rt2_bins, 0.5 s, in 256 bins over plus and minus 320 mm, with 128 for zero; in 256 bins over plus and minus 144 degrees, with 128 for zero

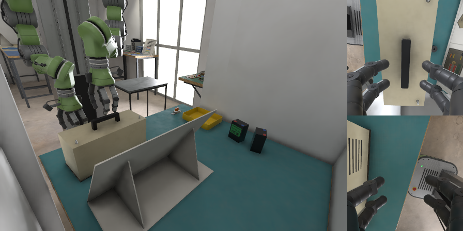R 330 -183 92, -1 0 -100, -96 -28 1, 64, tips 18 -40 146, 18 40 147, -18 40 147, -18 -40 147. L 487 -106 223, 0 0 -100, 100 6 0, 52, tips 18 34 147, 18 -33 147, -18 -34 147, -18 33 146. Base. Camera 1060 -357 494, -59 67 -45, 72 69 7

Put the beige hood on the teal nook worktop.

0 128 128 128 128 128 128 126 128 128 128 128 128 128 128 128 128 128 128 128 128 128 116 128 128 128 212 128 121 128 128 135 128 128 134 128 128 122 128 128 128 128
